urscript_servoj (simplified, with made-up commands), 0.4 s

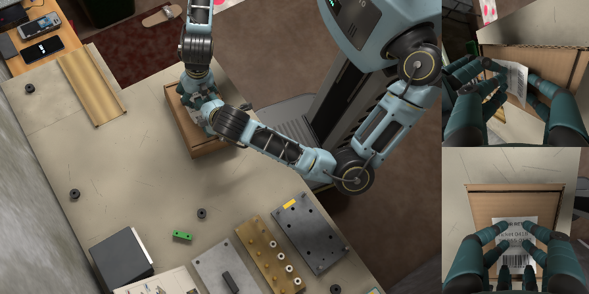R joints 99 13 -115 82 103 -68 -117, 494 -25 79, 1 1 -100, -100 -2 -1, 21, tips 19 -19 131, 19 19 131, -19 19 131, -19 -18 131. L joints 41 28 -42 95 72 -84 -44, 490 40 97, 2 -58 -82, -2 82 -58, 32, tips 18 26 131, 19 -21 131, -19 -22 131, -19 25 131. Torso joints 704. Base. Camera 704 522 1114, -19 -34 -92, -92 38 5
right: servoj([1.7344, 0.2235, -2.0156, 1.4236, 1.7984, -1.1863, -2.0403])
right: rq_move(207)
right: set_thumb([0.019, -0.019, 0.131])
right: set_index([0.019, 0.019, 0.131])
right: set_middle([-0.019, 0.019, 0.131])
right: set_ring([-0.019, -0.018, 0.131])
left: servoj([0.7213, 0.4829, -0.7288, 1.6666, 1.2644, -1.4586, -0.7668])
left: rq_move(183)
left: set_thumb([0.018, 0.026, 0.131])
left: set_index([0.019, -0.021, 0.131])
left: set_middle([-0.019, -0.022, 0.131])
left: set_ring([-0.019, 0.025, 0.131])
set_torso([0.704])
set_base([0.000, 0.000, 0.0000])

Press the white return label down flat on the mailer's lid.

right: servoj([1.7244, 0.2179, -2.0205, 1.4123, 1.7992, -1.1877, -2.0470])
right: rq_move(200)
right: set_thumb([0.019, -0.021, 0.132])
right: set_ring([-0.019, -0.021, 0.132])
left: servoj([0.7236, 0.4808, -0.7291, 1.6622, 1.2651, -1.4597, -0.7680])
left: rq_move(186)
left: set_thumb([0.018, 0.023, 0.131])
left: set_index([0.019, -0.023, 0.131])
left: set_middle([-0.019, -0.023, 0.131])
left: set_ring([-0.019, 0.023, 0.130])
set_base([0.000, 0.000, -0.0001])
